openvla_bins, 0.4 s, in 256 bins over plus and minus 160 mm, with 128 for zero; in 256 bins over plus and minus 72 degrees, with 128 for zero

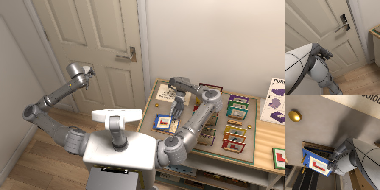R 188 139 1734, -52 77 -37, 36 59 72, 1, tips 17 43 134, 25 60 136, 7 60 136, -11 58 130. L -334 -91 1686, 6 63 78, -15 77 -61, 104, tips 9 10 133, 25 -112 135, 7 -113 135, -11 -113 131. Base. Camera 1523, -6 -63 -78

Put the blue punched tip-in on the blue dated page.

128 128 128 128 128 128 37 127 120 128 128 135 128 128 134 128 128 135 129 128 128 128 128 128 128 255 128 128 128 128 128 128 128 128 128 128 128 128 128 128 128
